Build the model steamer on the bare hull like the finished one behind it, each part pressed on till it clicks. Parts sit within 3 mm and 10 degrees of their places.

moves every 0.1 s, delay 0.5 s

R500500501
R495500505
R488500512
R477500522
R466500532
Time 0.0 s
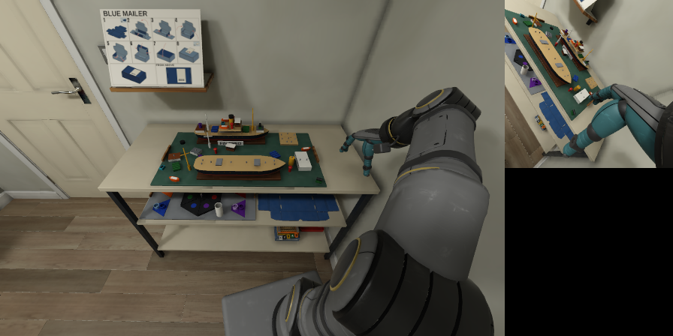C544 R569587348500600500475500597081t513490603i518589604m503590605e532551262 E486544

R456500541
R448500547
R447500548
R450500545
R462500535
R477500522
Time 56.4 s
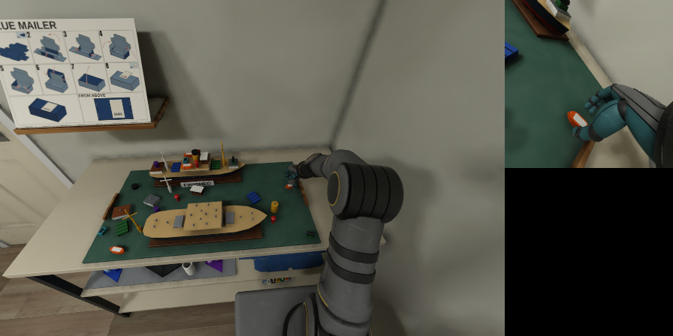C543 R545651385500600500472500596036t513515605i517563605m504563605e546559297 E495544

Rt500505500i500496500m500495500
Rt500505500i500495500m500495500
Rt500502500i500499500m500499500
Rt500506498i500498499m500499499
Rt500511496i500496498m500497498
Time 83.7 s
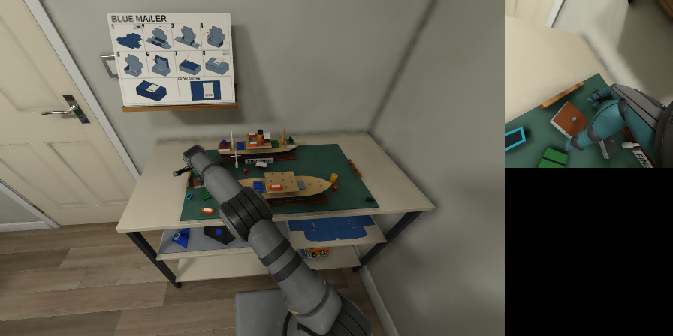C543 R442647392500600500470500596074t513496605i518583606m503582605e496583305 E495544

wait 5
R502499500
hold
hold
hold
hold
R502504500t500505500i500496500m500495500
R503508500501500500500
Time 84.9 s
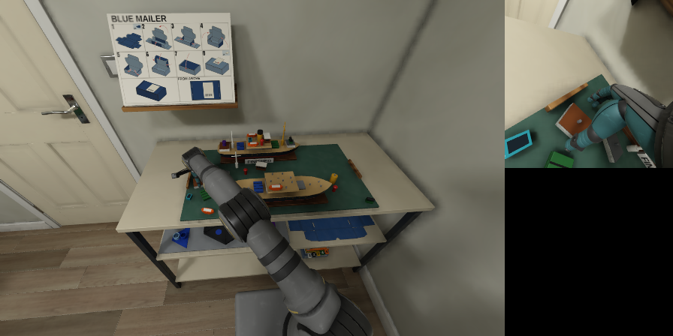C543 R441648392500600500469500595074t513496605i518583606m503582605e496584305 E495544

R503512500t500504500i500496500m500495500
R502514500t500504500i500496500m500495500
R502513501t500504500i500496500m500495500
R501512500t500504500i500496500m500495500
Rt500504500i500496500m500495500
R501504500t500504500i500496500m500495500
Rt500504500i500496500m500495500
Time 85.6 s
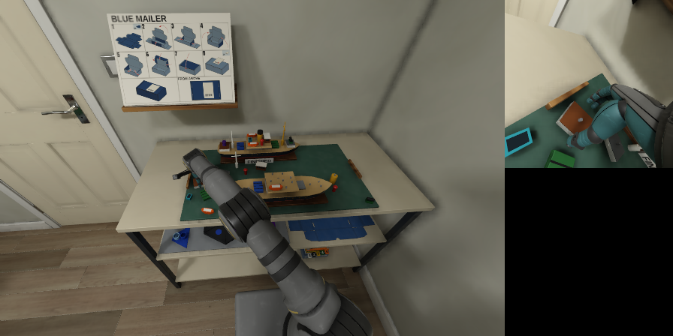C543 R441650392500600500469500595065t513500605i518579606m503577605e496584305 E495544

Rt500504500i500496500m500495500
Rt500504500i500496500m500495500
Rt500499500i500495500m501500500
Ri500495500
Ri500495500
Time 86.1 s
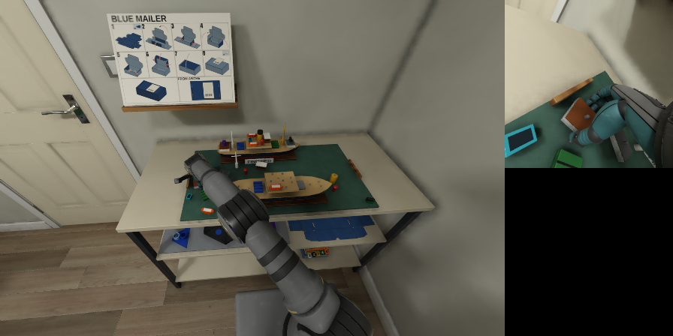C543 R441654392500600501469499595052t513506605i518572606m503570605e495586305 E495544

Rt500503500i500499500m500499500
Rt500508499i500498499m500497499
Rt500513499i500495499m500496499
Ri500494499
Rt501512499i500492499m500495499
